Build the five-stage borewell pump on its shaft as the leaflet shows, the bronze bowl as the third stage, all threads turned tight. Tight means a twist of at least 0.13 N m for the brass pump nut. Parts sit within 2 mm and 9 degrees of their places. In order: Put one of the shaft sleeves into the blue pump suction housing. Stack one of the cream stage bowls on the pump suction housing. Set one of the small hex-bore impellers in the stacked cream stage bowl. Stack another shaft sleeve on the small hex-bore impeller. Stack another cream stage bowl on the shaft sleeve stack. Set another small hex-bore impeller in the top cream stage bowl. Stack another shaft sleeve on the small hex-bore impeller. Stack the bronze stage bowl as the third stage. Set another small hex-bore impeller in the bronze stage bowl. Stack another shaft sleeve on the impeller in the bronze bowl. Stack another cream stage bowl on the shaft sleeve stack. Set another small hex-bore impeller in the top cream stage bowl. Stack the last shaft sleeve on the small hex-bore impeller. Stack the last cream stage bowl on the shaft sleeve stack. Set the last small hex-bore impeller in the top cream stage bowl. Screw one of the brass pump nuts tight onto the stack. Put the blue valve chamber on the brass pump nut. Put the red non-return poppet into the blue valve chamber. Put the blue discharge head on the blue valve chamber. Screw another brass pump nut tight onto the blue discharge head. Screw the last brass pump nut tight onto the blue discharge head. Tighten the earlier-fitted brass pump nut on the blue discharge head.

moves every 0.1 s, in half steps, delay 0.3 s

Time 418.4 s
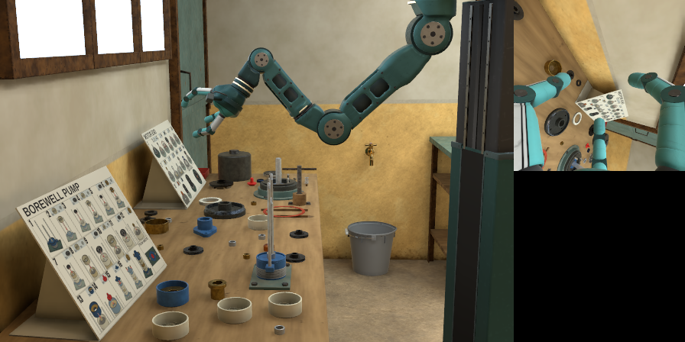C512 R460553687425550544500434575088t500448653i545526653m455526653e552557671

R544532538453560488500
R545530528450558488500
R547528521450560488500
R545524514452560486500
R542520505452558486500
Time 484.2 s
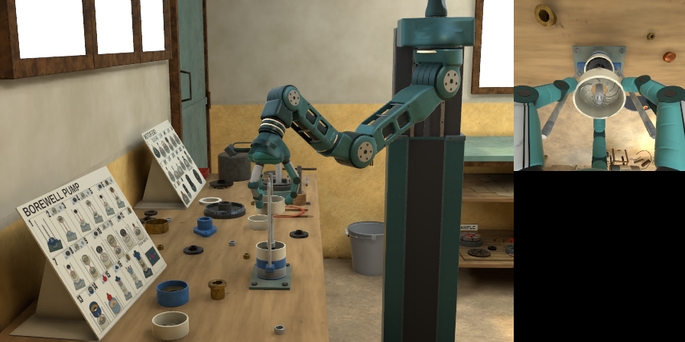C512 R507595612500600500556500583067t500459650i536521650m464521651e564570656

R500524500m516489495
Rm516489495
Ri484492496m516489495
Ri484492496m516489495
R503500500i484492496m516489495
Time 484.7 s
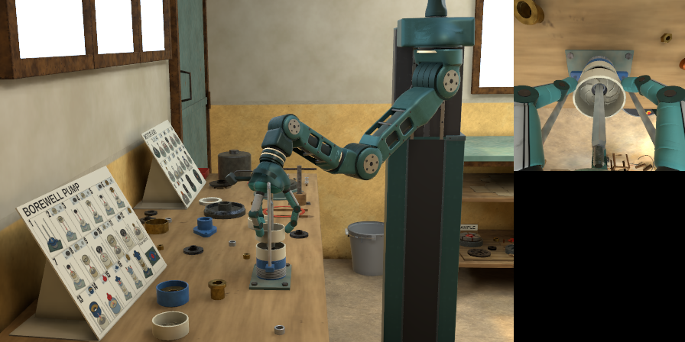C512 R507610612500600500556500583067t500459650i536521650m464521651e568579659

R503502500i484492496m516489495
R503504500i484492496m516489495
R501508499i484492496m516489495
R501510499i484492496m516489495
R500510500i484492496m516489495
R500510500i484492496m516489495
R500510500i484492496m516489495
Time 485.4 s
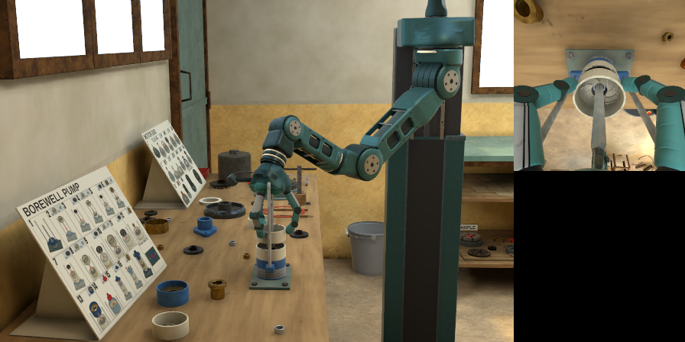C512 R508611612500600500556500583067t500459650i536521650m464521651e569580659

R500508500i484492496m516489495
Ri484492496m516489495
Ri484492496m516489495
Ri484492496m516489495
Ri484492496m516489495
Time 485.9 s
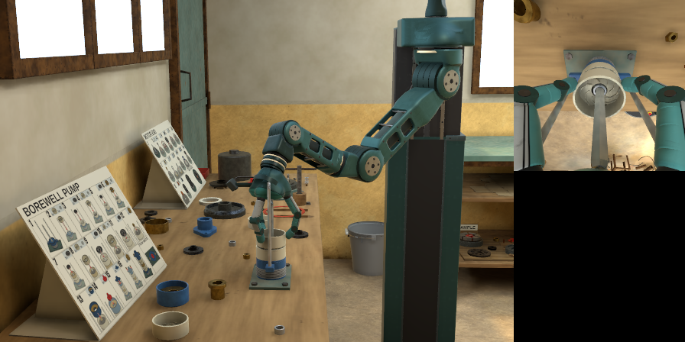C512 R508613612500600500556500583067t500459650i536521650m464521651e569581660

Rt500508498i490495498m510493497
Rt500501500i498499500m502499500
Rt500499501i501500501m499500501
Rt500499502i501501502m499501502
Rt500498502i502501502m498501501
Rt500498501i502501501m498501501
hold
Rt500498500
Rt500498500i501501500m499501500
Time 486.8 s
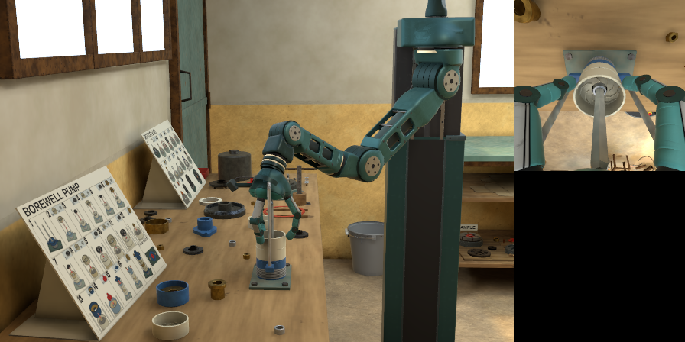C512 R508614612500600500556500583072t500456652i538522653m462522652e569581660

hold
Ri501501500
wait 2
R501496501
R501488501
R500462500
R499430499
R500408500
R500398500
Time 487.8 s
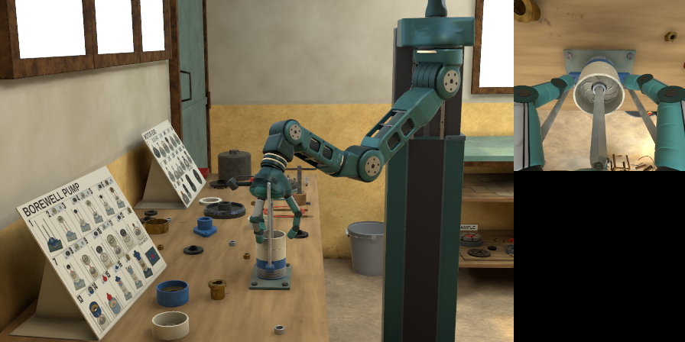C512 R508612612500600500556500583077t500453652i540523653m460523653e569580660

R500392500
R500396500
R500410500
R501430499
R501460499
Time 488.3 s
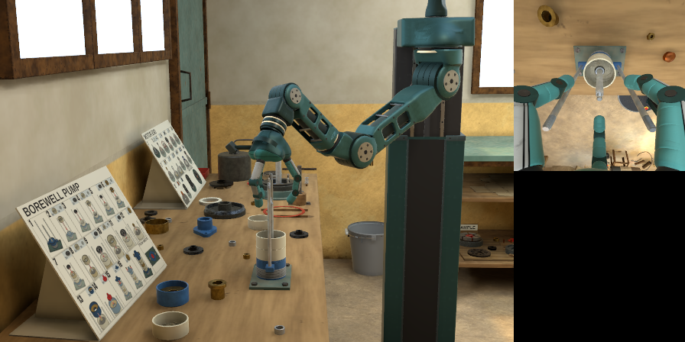C512 R508588612499600499556501583077t500453652i540523653m460523653e563569656

hold
R500500500
hold
R499500507t500503500i498499499m503499499
R497500534500504500500t500508493i493496491m507496491
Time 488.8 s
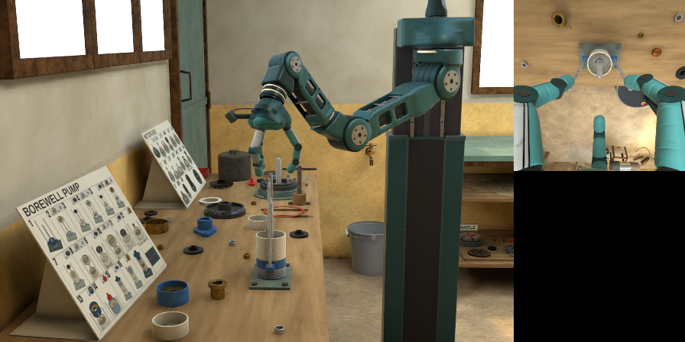C512 R508573612500600500556500583077t500453652i540523653m460523653e559559653

R495502565500510500500t500512488i490494487m510494486
R495506588500514500500t500512485i489494486m511494486
R498512599500516500500t500511490i490494491m510494491
R502522600501516499500t500508495i491495496m508495496
R506530599501516499500i497498499m503498499
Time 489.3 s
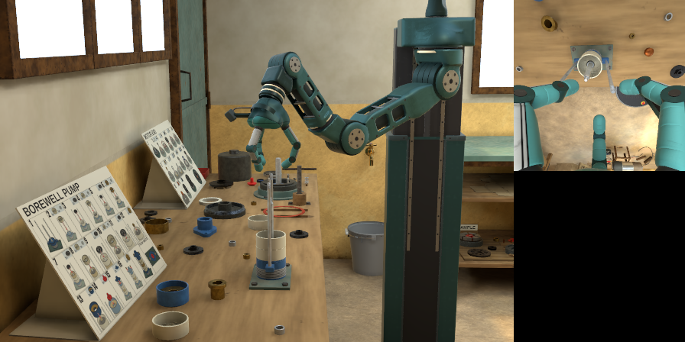C512 R507573622499600500560501580057t500463644i532518643m469518643e558562657

R509540593501514499500i497498499m503498499
R513550589501514499500t500502500
R518556585501514499500t500494503i496498498m504498498
R520560582501514499500t500501498i493496497m507496497
R523562579500514500500t500502499i499499500m501499500
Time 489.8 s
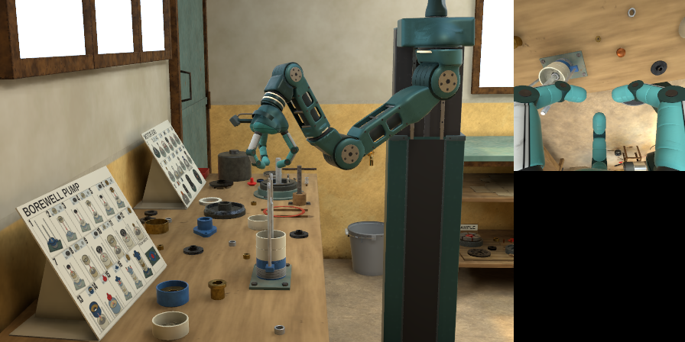C512 R508581648499600500571501571037t500473637i523513637m477513637e559574672

R525564578500514500500t500507497i497498499m503498499
R527562578501514499500t500503500i503502502m497502502
R532562576501514499500
R536564572500514500500t500499501
R539566569500514500500
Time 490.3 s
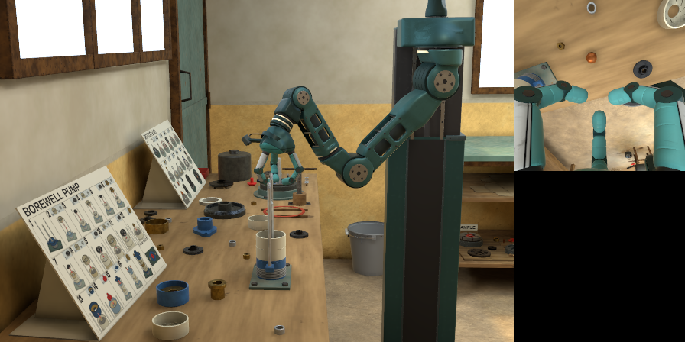C512 R514598671499600499580501560028t500476636i518511635m481511635e568591687

R540566568501514499500
R543564565501514499500
R539556555501512501500
R531544542501510501500
R517524523501506499500
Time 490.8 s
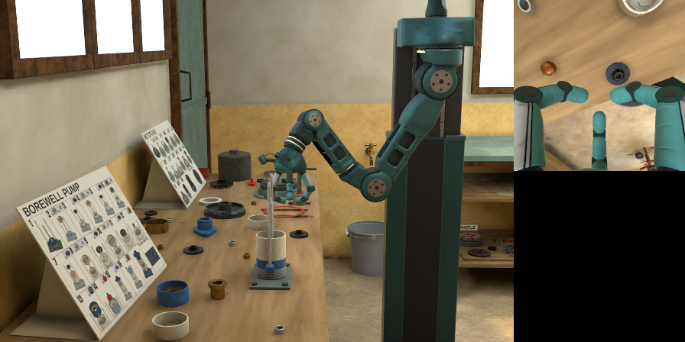C512 R525616691500600499587500549032t500475637i521512636m479512636e585604697

R506508506
hold
hold
R499526499500490500500
R500554497500482500500
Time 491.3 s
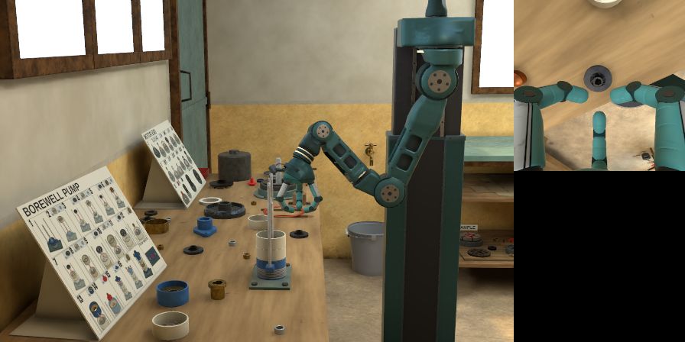C512 R530624698500600500590500543032t500475637i521512636m479512636e596609700

R501564499500482500500
R501560499500488500500
R501546499499494501500
R500532500
R500516500
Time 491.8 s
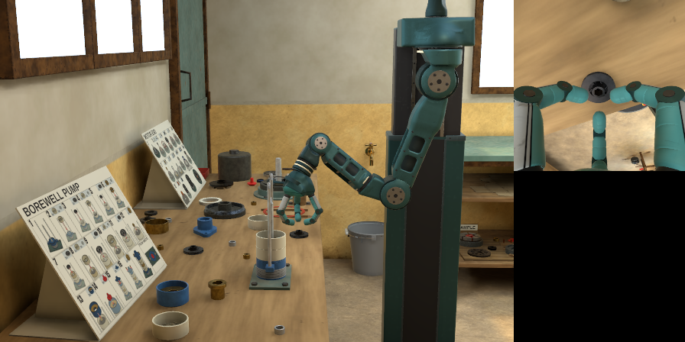C512 R530635698500600500585500553032t500475637i521512636m479512636e601610700

R500504500
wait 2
Rt500506500i496498500m504498500
hold
Ri496498500m504498500
Rt500504500i496498500m504498500
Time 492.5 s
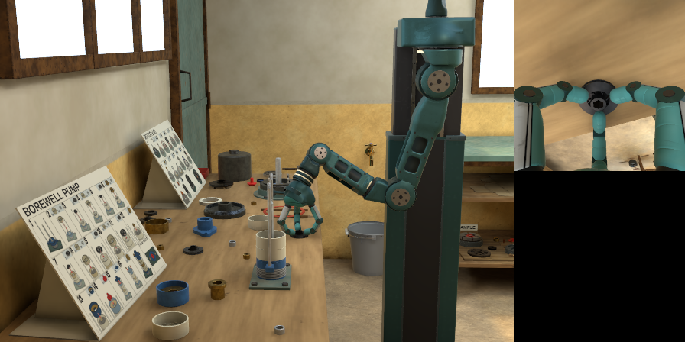C512 R530640698500600500584501554032t500475637i521512636m479512636e604611699

Rt500503500i496498500m504498500
Rt500503500i496498500m504498500
Rt500498500i496498500m500500499
Rt500500499i498499499m502499499
Rt500503497i496497496m505497496
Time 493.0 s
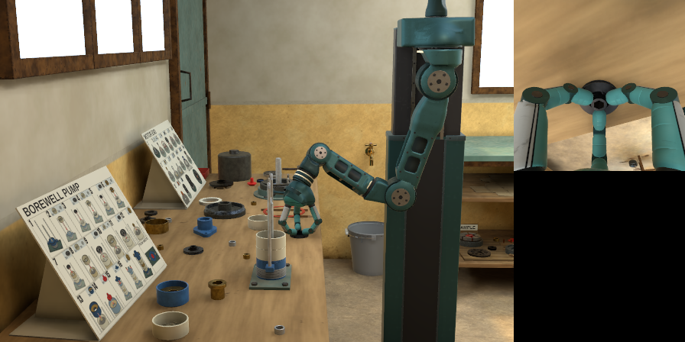C512 R530640698500600500584501554020t500482637i516509636m484509637e604611699

Rt500507496i494497495m508495495
Rt500505497i496497496m506496496
Rt500504498i496498498
hold
hold
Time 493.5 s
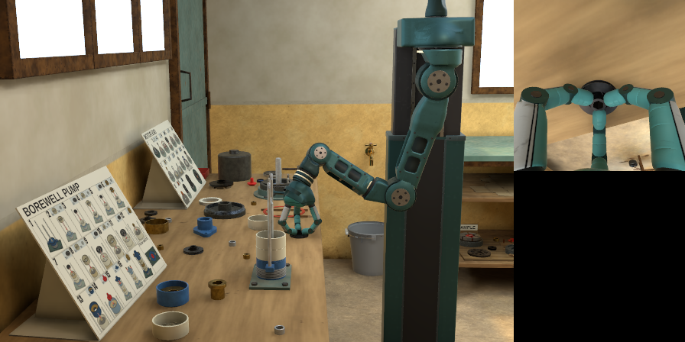C512 R530641698500600500584500554017t500482636i513508635m485509636e604611699

hold
hold
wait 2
R500482500
R499450499
R493424490
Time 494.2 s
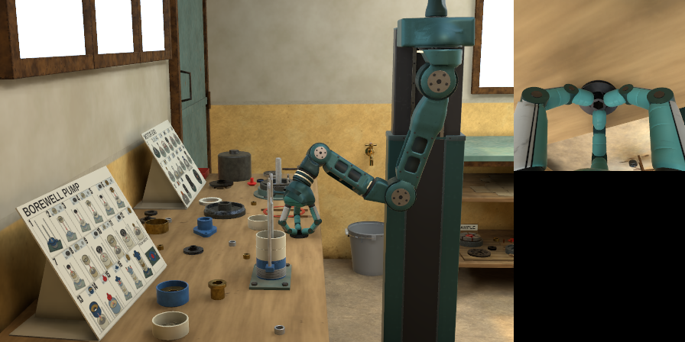C512 R530641698500600500584501554017t500483636i513508636m485509636e604611699

R483412477501498499500m505496497
R473414462501494499500t500504497i496497497m506495496
R463422447500490500500t500504498i496497498m505496497
R457428435499488499500i497497498m505496497
R459432431499488499500i497497498m505496497
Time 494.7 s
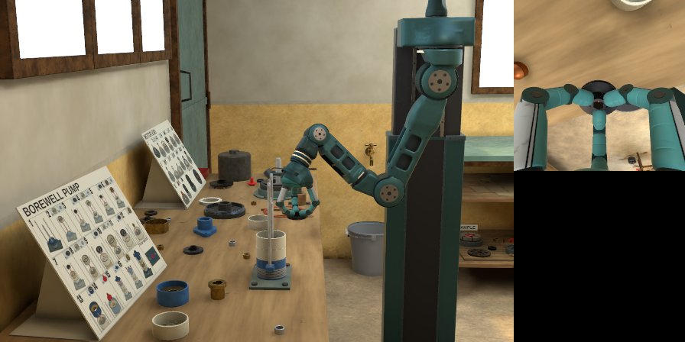C512 R527623694499600500583500555017t500483636i513508636m485509636e596608699

R461434428500488500500i497497497m505495497
R466434427500488500500i497497498m505495497
R470434425500490500500i497497498m504495497
R471436424499490501500i497497498m504495497
R474436421499488501500i497497498m504495497
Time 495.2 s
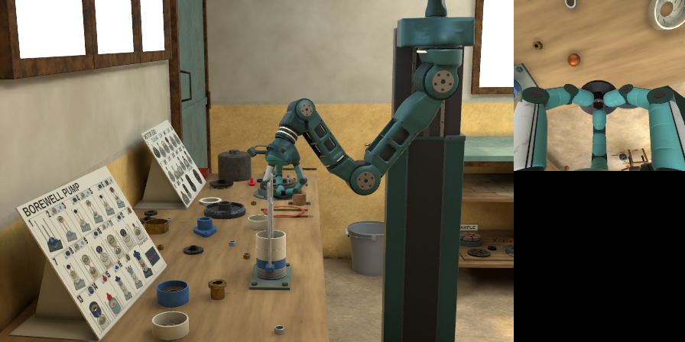C512 R517604676500600500576500564017t500483636i513508635m485509636e576597692

R477436421500488500500i497497498m504495497
R480436418500488500500i497497498m504495497
R484438417499490501500i497497498m504495497
R490438417499490501500i497497498m504495497
R491438415499488501500i497497498m504495497
